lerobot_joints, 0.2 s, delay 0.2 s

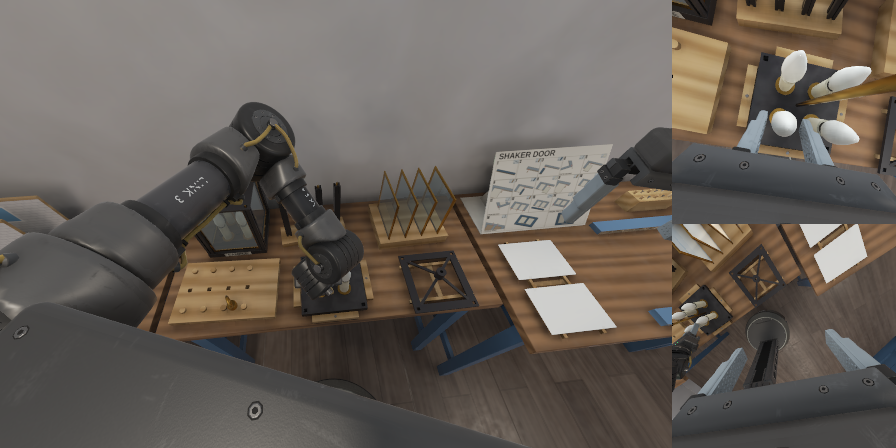R joints -33 140 53 121 -72 37 163, 428 -309 506, 0 0 -100, 0 -100 0, 110. L joints 86 0 -131 121 -76 -40 55, 415 138 132, 40 12 -91, 32 -95 1, 45. Torso joints 935. Base. Head 14 52. Camera 123 18 773, 60 15 -79, 25 -97 0
{"right_j1.pos": -33.1, "right_j2.pos": 140.0, "right_j3.pos": 52.5, "right_j4.pos": 121.0, "right_j5.pos": -72.0, "right_j6.pos": 36.8, "right_j7.pos": 162.7, "right_grip.pos": 100, "left_j1.pos": 86.1, "left_j2.pos": 0.2, "left_j3.pos": -131.4, "left_j4.pos": 120.5, "left_j5.pos": -75.7, "left_j6.pos": -40.3, "left_j7.pos": 54.6, "left_grip.pos": 41, "t1.pos": 934.7, "forward.pos": 0.0, "left.pos": 0.0, "turn_left.pos": 0.0, "pan.pos": 14.3, "tilt.pos": 52.0}

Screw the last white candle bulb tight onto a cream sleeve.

{"right_j1.pos": -33.1, "right_j2.pos": 140.0, "right_j3.pos": 52.6, "right_j4.pos": 121.1, "right_j5.pos": -71.9, "right_j6.pos": 36.8, "right_j7.pos": 162.8, "right_grip.pos": 100, "left_j1.pos": 88.8, "left_j2.pos": -6.5, "left_j3.pos": -133.4, "left_j4.pos": 113.8, "left_j5.pos": -75.4, "left_j6.pos": -25.1, "left_j7.pos": 77.1, "left_grip.pos": 24, "t1.pos": 935.1, "forward.pos": 0.0, "left.pos": 0.0, "turn_left.pos": 0.0, "pan.pos": 14.2, "tilt.pos": 52.0}
